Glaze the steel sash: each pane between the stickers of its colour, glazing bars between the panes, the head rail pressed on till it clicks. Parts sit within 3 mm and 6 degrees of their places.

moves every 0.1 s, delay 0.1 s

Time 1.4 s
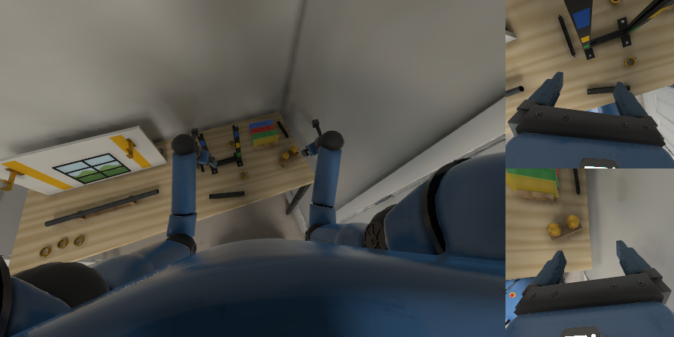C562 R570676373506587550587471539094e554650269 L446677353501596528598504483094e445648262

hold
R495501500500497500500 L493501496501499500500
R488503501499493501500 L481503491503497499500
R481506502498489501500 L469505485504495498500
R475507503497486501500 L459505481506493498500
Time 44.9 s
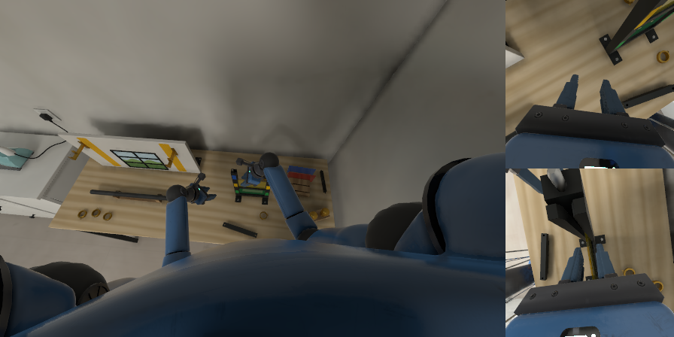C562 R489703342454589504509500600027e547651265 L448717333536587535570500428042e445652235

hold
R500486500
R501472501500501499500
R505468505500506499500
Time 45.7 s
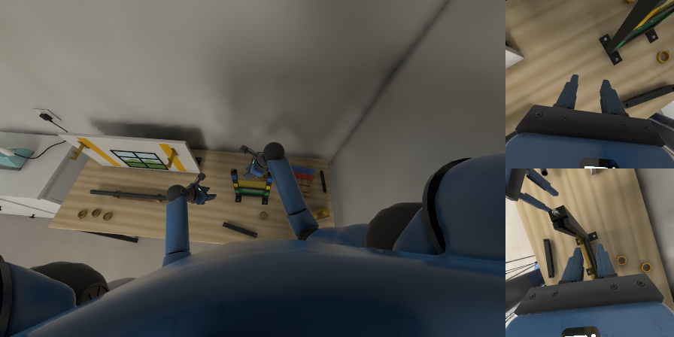C562 R496687347458590513529500596027e547651266 L449717333536587535570500428042e445652236

R542494523500518499500
R547500522501518499500
R549504520501517499500
R550508516501516500500
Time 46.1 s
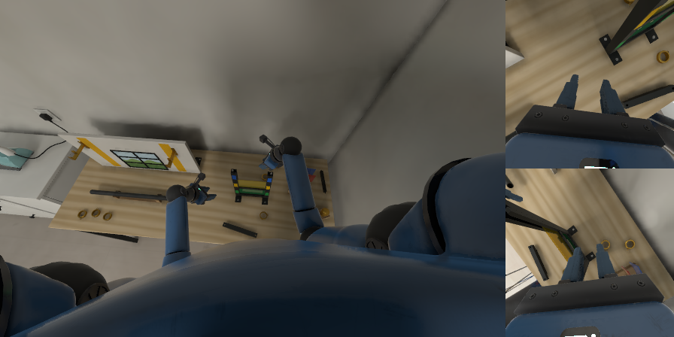C562 R518686358465590525557499582027e550651267 L448717333536587535570500428042e445652236

R550512513501516500500
R550514511501515500500
R550516509502515500500
R550519507502515500500
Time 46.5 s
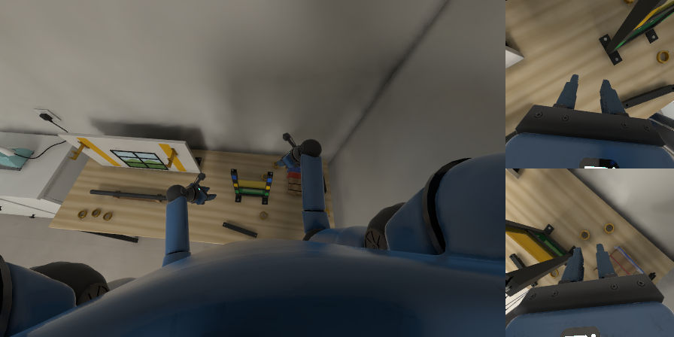C562 R538691363471590533573499569027e551651265 L448717333536587535570500428042e445652236

R549520504501514500500
R548521503501514500500
R548523503502515500500
R548524503502515500500
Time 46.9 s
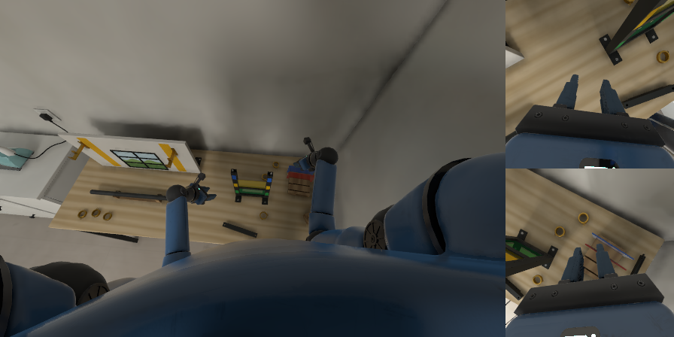C562 R560700365478589540586498551027e553651264 L448717333536587535570500428042e445652236

R547525503501515499500
R547526503500516499500
R547528504500516499500
R545529505500517499500
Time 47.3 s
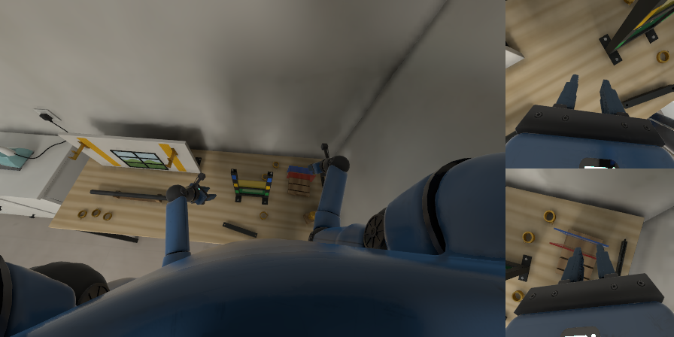C562 R581711366488588545596498529027e556651266 L448717333536587535570500428042e445652236

R542531506500517499500
R537532507499517499500
R530532507499516500500
R521529505499514501500
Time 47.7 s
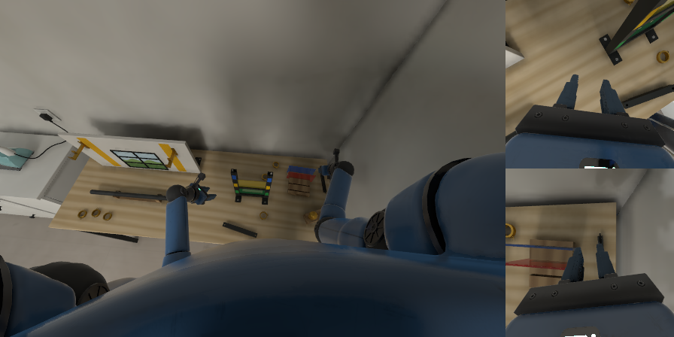C562 R599725369501589546600498503027e561649274 L448717333536587535570500428042e445652236

R512525504500511501500
R505518503500507501500
R501511501500504501500
R500505500
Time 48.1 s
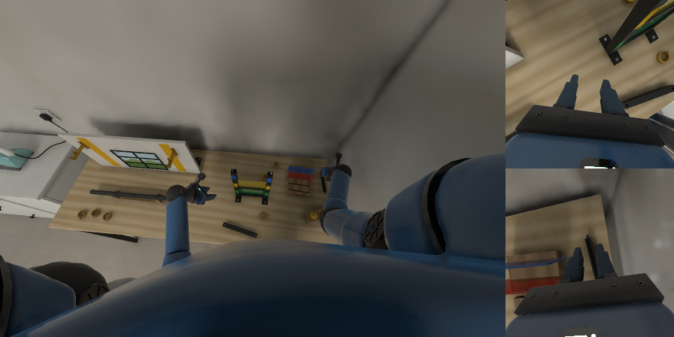C562 R604736371505589545599500488027e566646282 L448717333535587535570500428042e445652235

hold
hold
R500510498
R500520498500501500500
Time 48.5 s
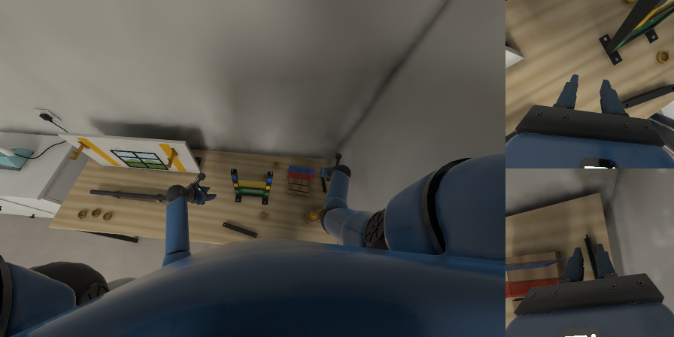C562 R604738370505589545599500488027e567646283 L449717333536587535570500428042e445652236

R500521498
R500517500
R500509500
hold
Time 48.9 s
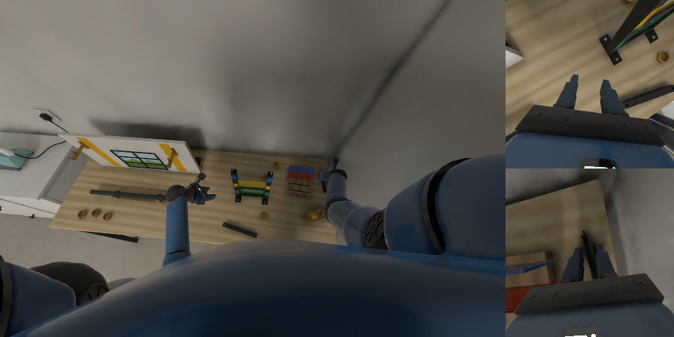C562 R604745370506589545599500487027e570643289 L448717333535587535570500428042e445652235

R500500499
hold
hold
R500500500500500500474
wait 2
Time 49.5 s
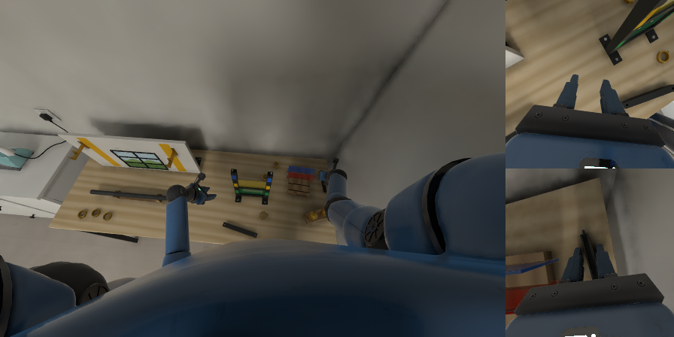C562 R604745370506589545599500487027e570643289 L448717333536587535570500428042e445652236

hold
hold
hold
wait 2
R499487500500498499500
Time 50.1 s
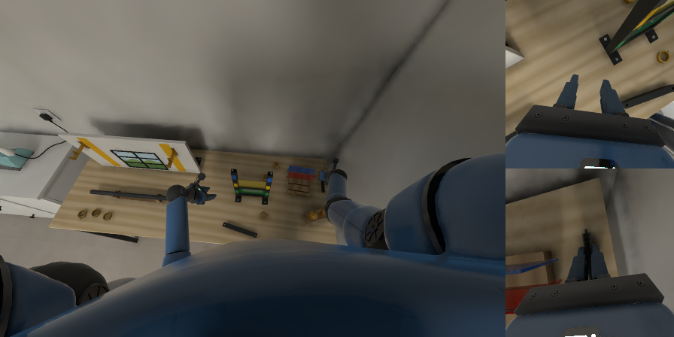C562 R604745370506589545599500487013e570643289 L448717333536587535570500428042e445652236

R497472499500496497500
R492462496501493496500
R485456493501489496500
R478454491501487497500
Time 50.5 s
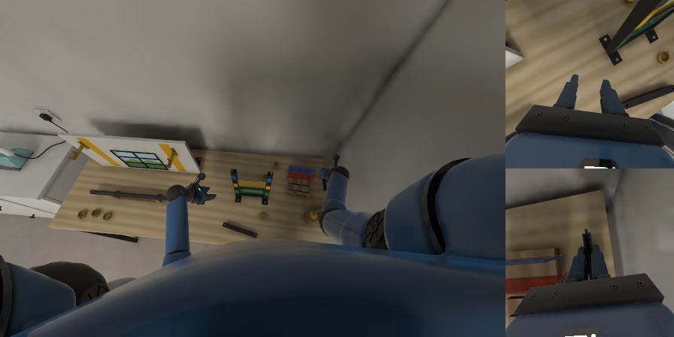C562 R602735369506589546600496493013e564647279 L448717333535587535570500428042e445652235

R474456490502486498500
R471458489502485499500
R468460488501484500500
R466461488500484501500
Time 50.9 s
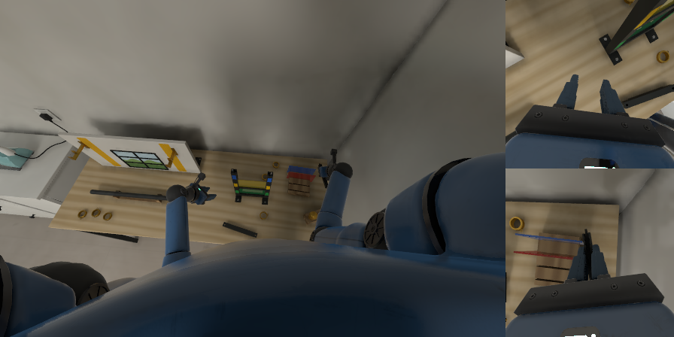C562 R589713364499587549598492517013e555651263 L448717333536587535570500428042e445652236

R464462488501484501500
R463463488501484501500
R462464488500484502500
R461465487500484502500
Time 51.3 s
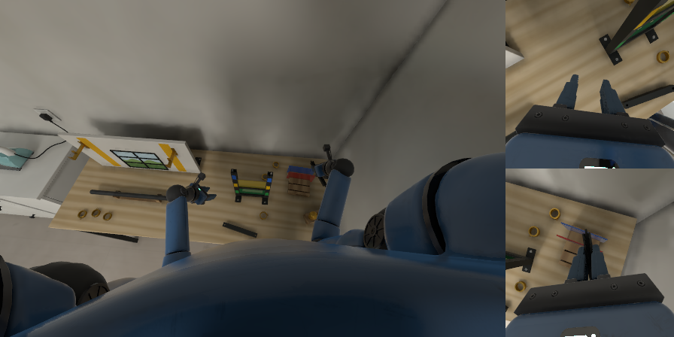C562 R576698359488587548593492537013e552652257 L448717333535587535570500428042e445652236

R460466487500483502500
R459468488500483502500
R458469488500483502500
R456471487499482502500
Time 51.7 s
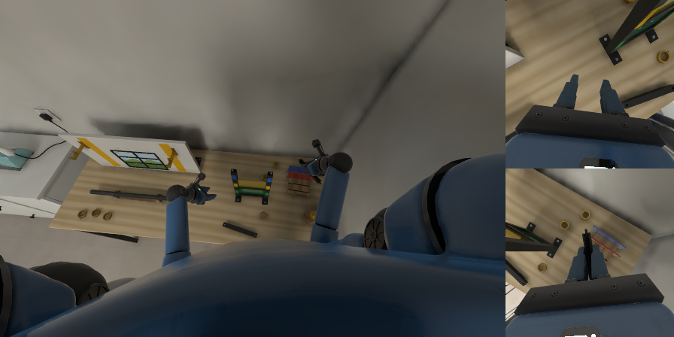C562 R556681352474587543579494561013e551652253 L448717333535587535570500428042e445652236

R454473487499482501500
R453477487499482501500
R451480486499482502500
R449484486499481502500
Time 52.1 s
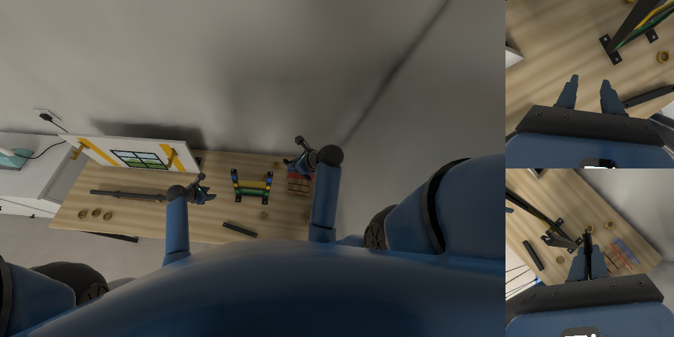C562 R536670346463587533560496580013e551652254 L448717333535587535570500428042e445652236

R449488486499481502500
R448493486499482502500
R448498485499482502500
R450503486499483502500
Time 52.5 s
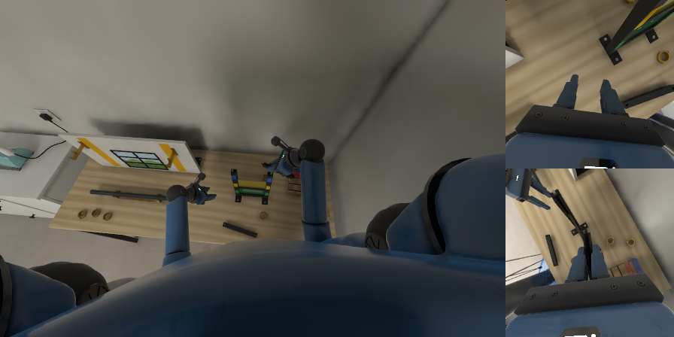C562 R513666339454586520536498593013e551652258 L448717333535587535570500428042e445652236

R453506488499484502500
R461508491499487501500
R469508493499490501500
R479506495499493501500
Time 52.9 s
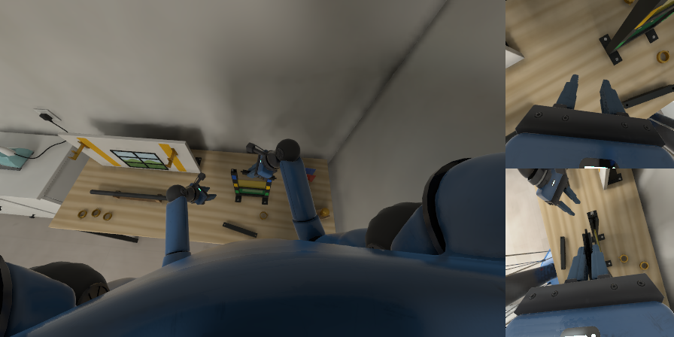C562 R496668335450586509517499599013e549651261 L449717333535587535570500428042e445652236

R488504497500495501500
R494502499
hold
R500499500
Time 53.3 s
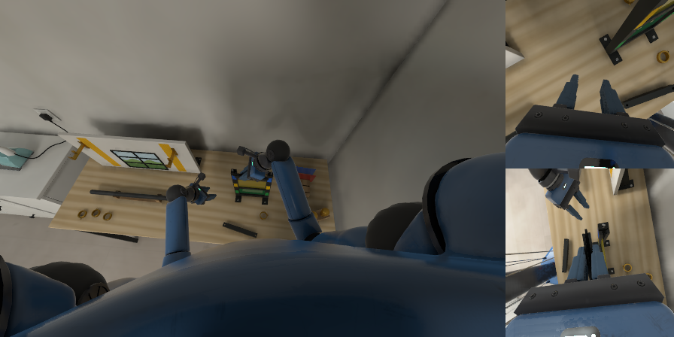C562 R490670333448585505509500600013e548651262 L448717333535587535570500428042e445652236

hold
hold
R501500509
R502501518500500499500
R502503520
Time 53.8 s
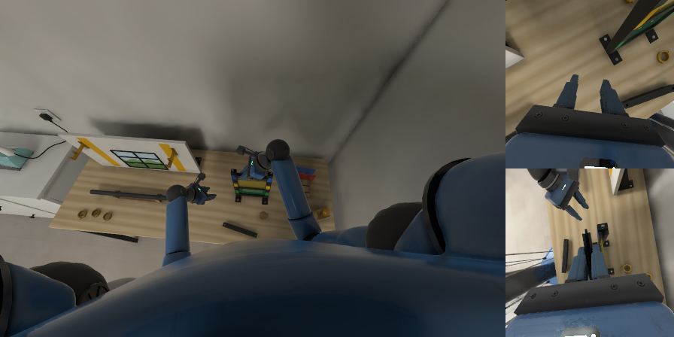C562 R490670336448586505509500600013e547651266 L448717333536587535570500428042e445652236

R501506517
R501508510
R501509503
R502506499
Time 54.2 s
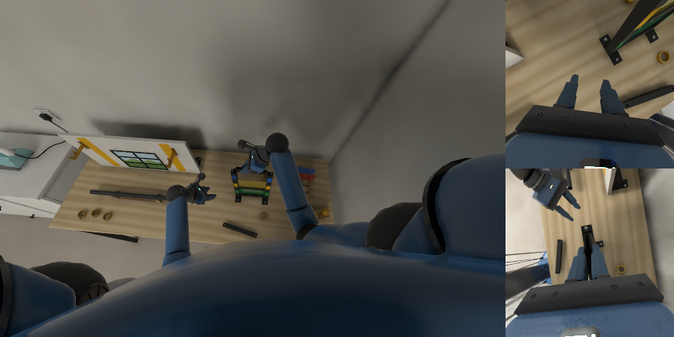C562 R491674342449586504509500600013e546650268 L449717333536587535570500428042e445652235

R503503498
R502504499500500499500
R501508500500500498500
R500516500500500496500
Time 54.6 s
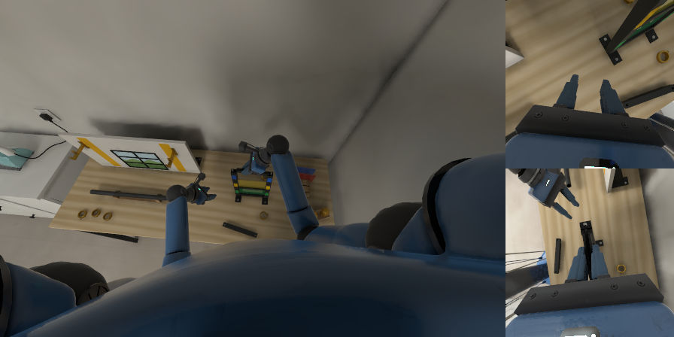C562 R491676342449586505509500600013e547651268 L448717333536587535570500428042e445652236

R499523500499500494500
R500531500
R500536500
R501531500
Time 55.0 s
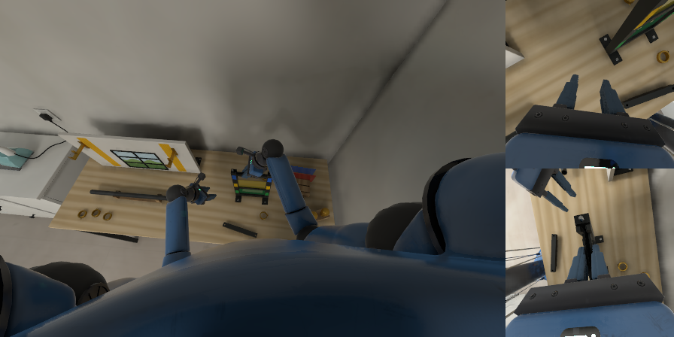C562 R491686342455589504509501600013e547651267 L449717333536587535570500428042e445652235

R501522500
R500515500
R500510500500500499523
hold
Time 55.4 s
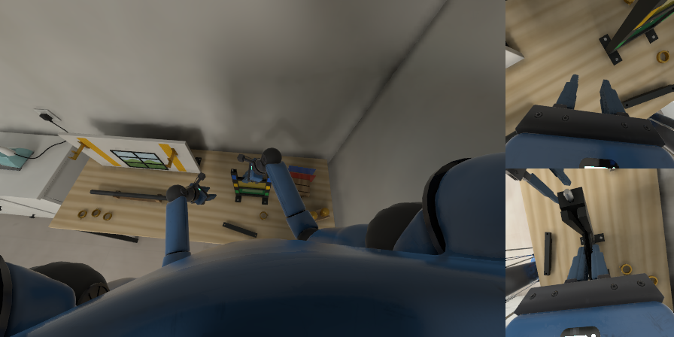C562 R491697342455589504509500600013e547651266 L448717333535587535570500428042e445652236

R500500500
hold
hold
hold
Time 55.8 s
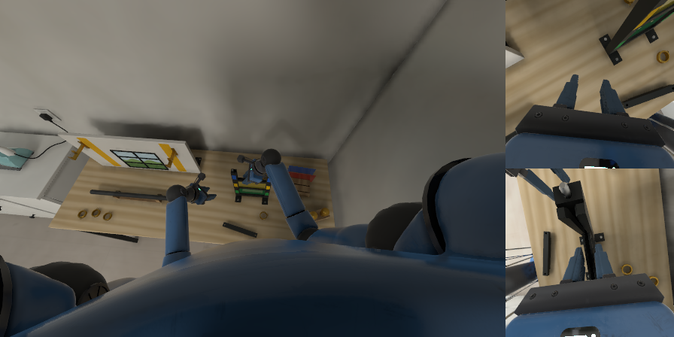C562 R491698342455589504509500600030e547651266 L448717333536587535570500428042e445652236

hold
hold
R500487499
R502475502
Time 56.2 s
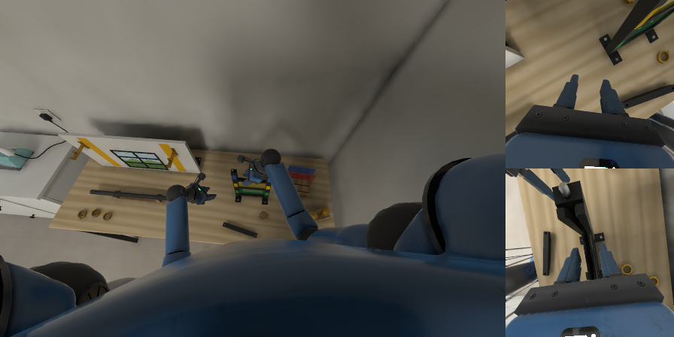C562 R491696342455589504509500600036e547651266 L448717333536587535570500428042e445652236

R512474513499500499500
R524479523498500497500
R533489529
R538501530500501499494
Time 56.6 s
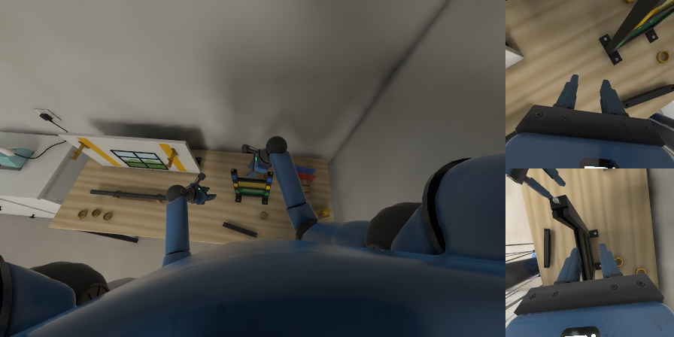C562 R499687349458591503509501600036e546650271 L449717333536587535570500428042e445652236

R541510526
R542514521500501500500
R543516516
R543519513501502500500
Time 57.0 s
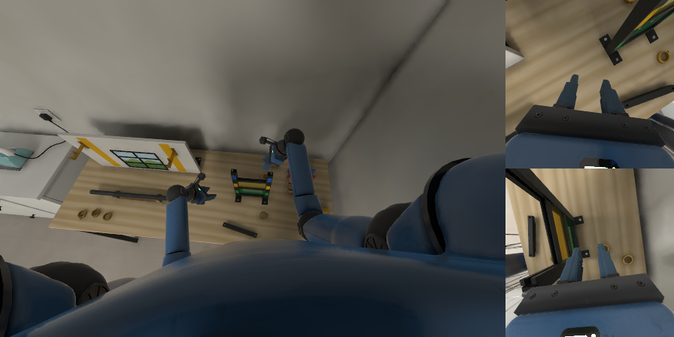C562 R517692360457590503511502599030e548648278 L448717333536587535570500428042e445652235

R543521512501502501500
R543521511501502501500
R543521510501502501500
R543521510
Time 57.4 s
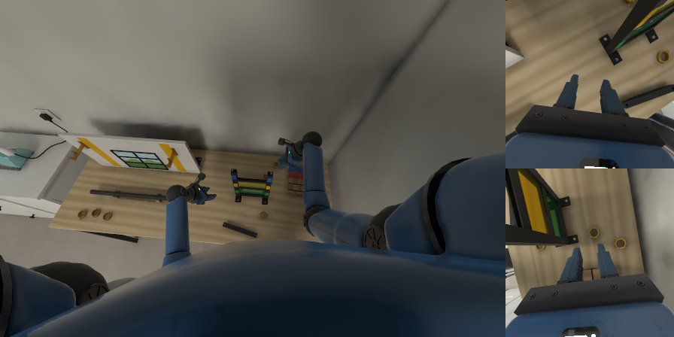C562 R539703365455589505514501599030e555647283 L448717333536587535570500428042e445652236

R543520510501501500500
R543520511501501500500
R540519512501502501500
R535518513
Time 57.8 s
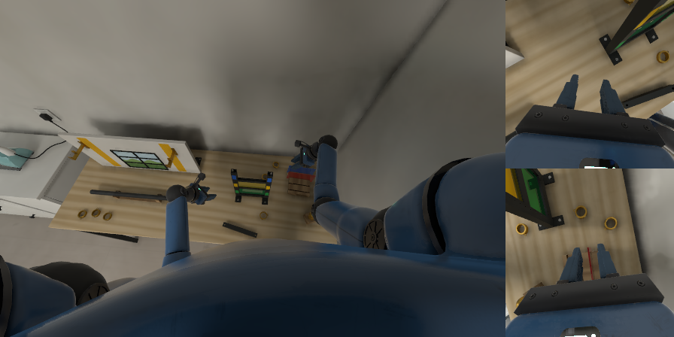C562 R555711370454589507515500599030e560645289 L448717333536587535570500428042e445652236

R527518511500501500500
R520516508
R511512505500501500500
R504508502
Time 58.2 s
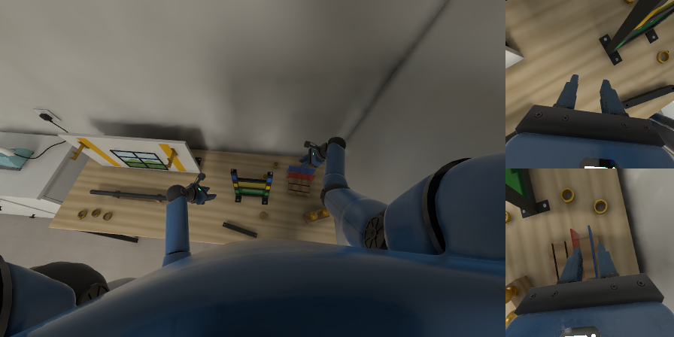C562 R566718374453588507516500599030e567639299 L448717333535587535570500428042e445652235

R502504500
hold
hold
hold
R499511500
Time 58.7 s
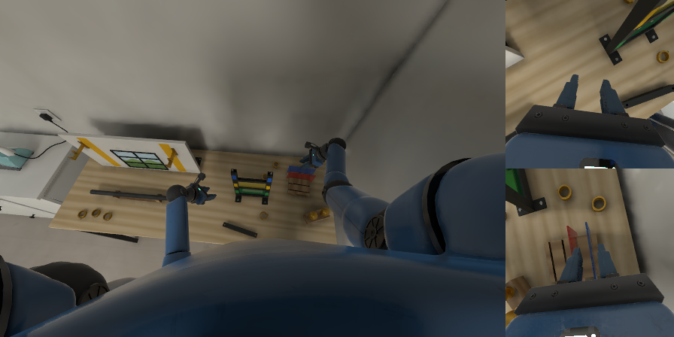C562 R567720374453588508517500599030e569637301 L448717333536587535570500428042e445652236

R498521500
R499522500
R500518500
R500510500501501500500
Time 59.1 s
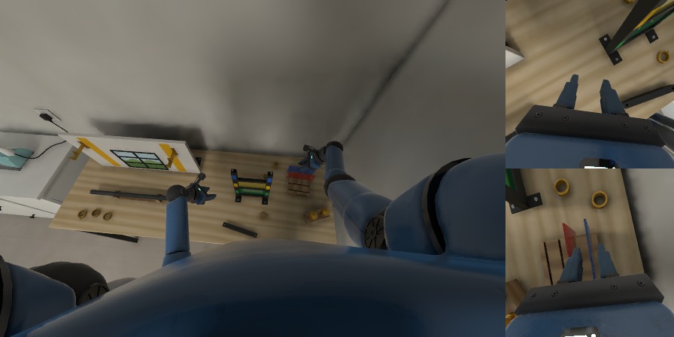C562 R567727374453588508517500599030e570633306 L448717333536587535570500428042e445652236

hold
R500500499500500500500
R500499499
hold
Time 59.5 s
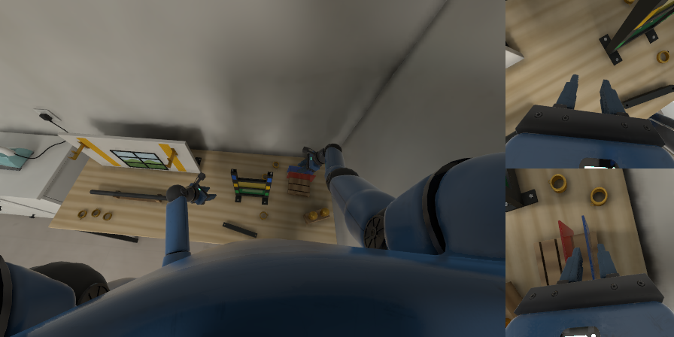C562 R567730374453588508517500598030e572631309 L448717333536587535570500428042e445652236

hold
R500500500500500500470
hold
hold
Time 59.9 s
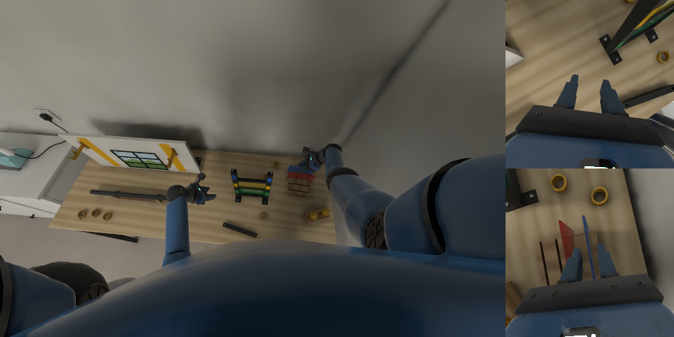C562 R567730374453588508517500598030e571631308 L448717333536587535570500428042e445652235

hold
hold
hold
hold
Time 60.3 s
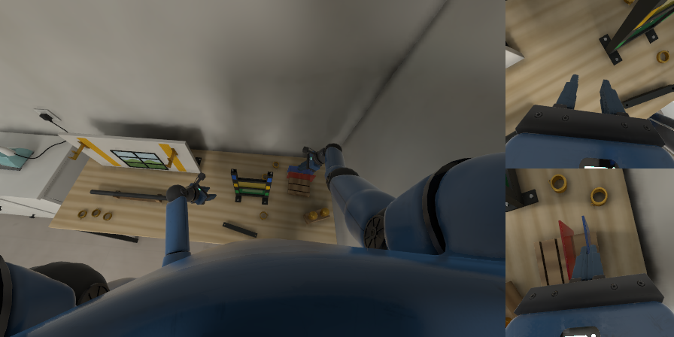C562 R567730374453588509517500598004e572631309 L448717333536587535570500428042e445652236

hold
R500488500
R499475500
R496466498501500500500
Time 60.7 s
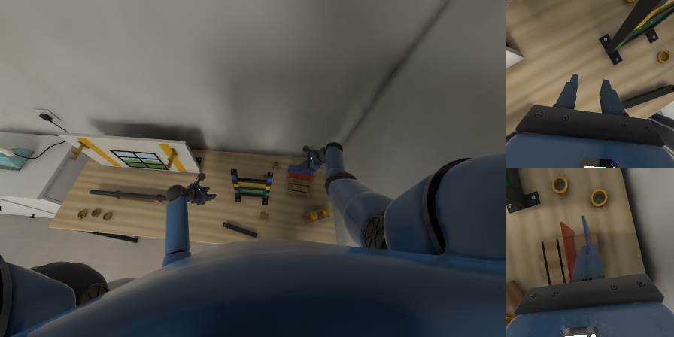C562 R567724374453588508517500598004e569636302 L448717333535587535570500428042e445652235

R493461496502501500500
R487459493503501500500
R479459490503501501500
R473460487502501501500
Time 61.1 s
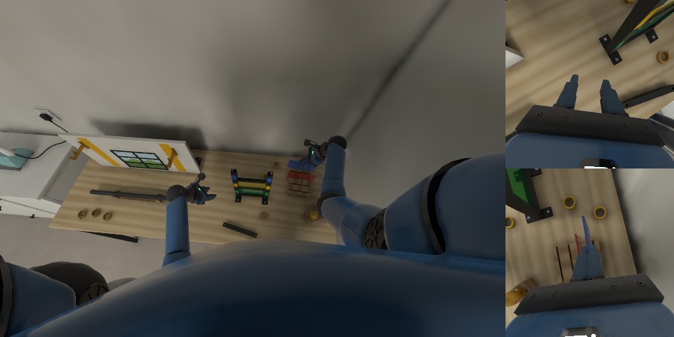C562 R563709372454588512519496598004e565642292 L448717333536587535570500428042e445652236

R470461486502501501500
R469462485503501501500
R468463485503501501500
R468463485502501501500
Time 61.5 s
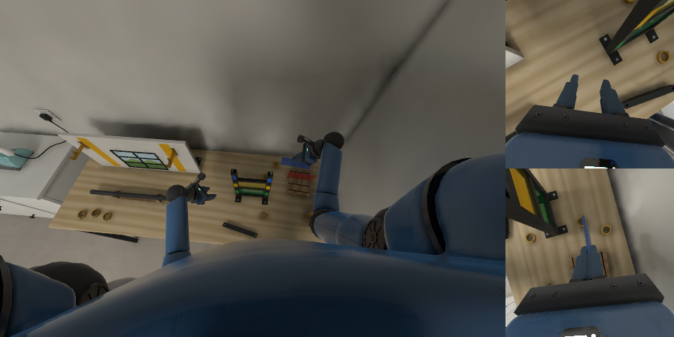C562 R548690365454587517521492597004e557649277 L448717333536587535570500428042e445652235

R469463484502501501500
R469463484503502501500
R468464484503502501500
R468465484502501501500
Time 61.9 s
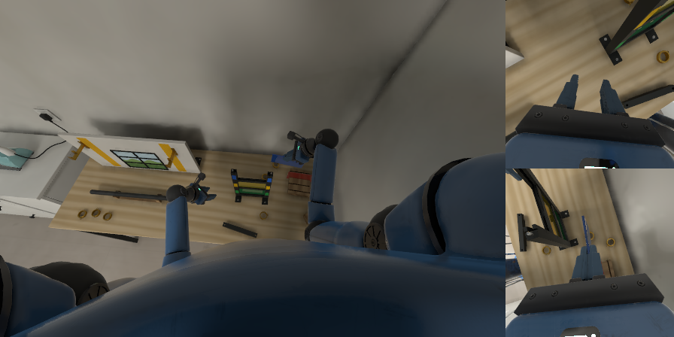C562 R536676358454586521524489596004e554650271 L448717333535587535570500428042e445652236

R468465483502500501500
R468466482502500501500
R467468480
R465472478
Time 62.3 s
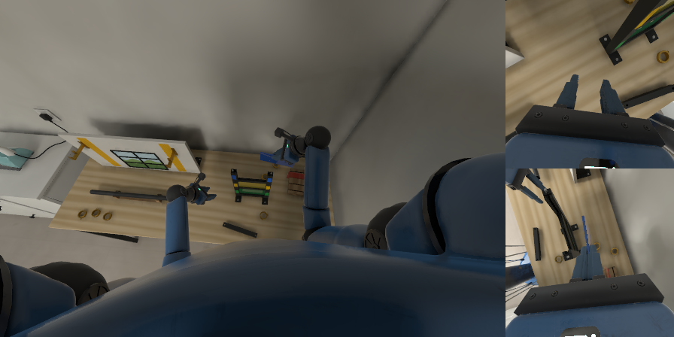C562 R521660351454585525525486596004e551651267 L448717333535587535570500428042e445652236

R462477476499498501500
R461486474498496501500
R463497475496494500500
R469507479495493499500
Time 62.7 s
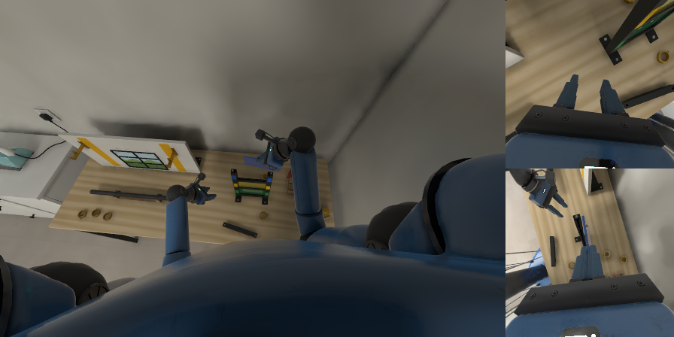C562 R503652338453586519520489597004e548651266 L449717333535587535570500428042e445652236

R477513485494492499500
R485514491495493499500
R492509496497496499500
R497505498498498500500
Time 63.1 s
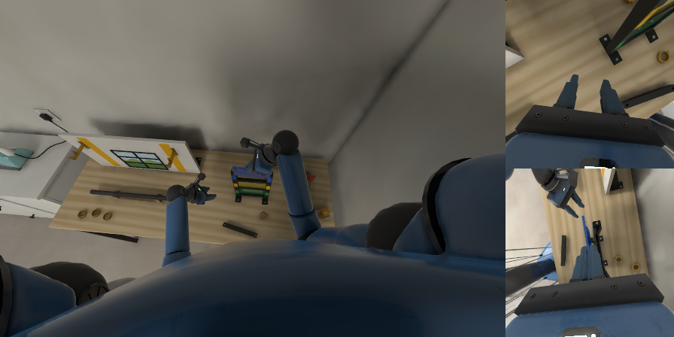C562 R495657334453588510511495599004e547651266 L449717333536587535570500428042e445652236

R499502499499499500500
hold
hold
hold
hold
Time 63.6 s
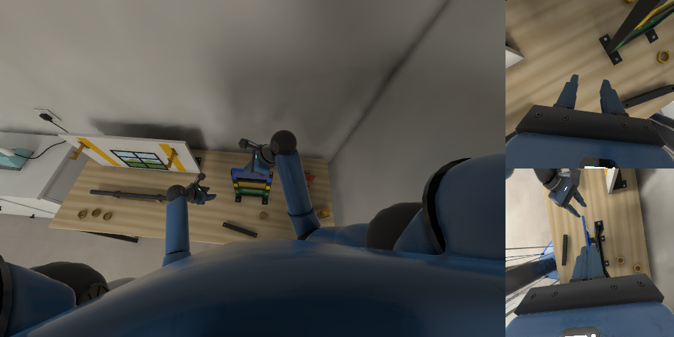C562 R495658333453588508510496599004e547651267 L448717333536587535570500428042e445652236

R501499507499500500500
R503499514
R503499516498500500500
R502500515498500500500
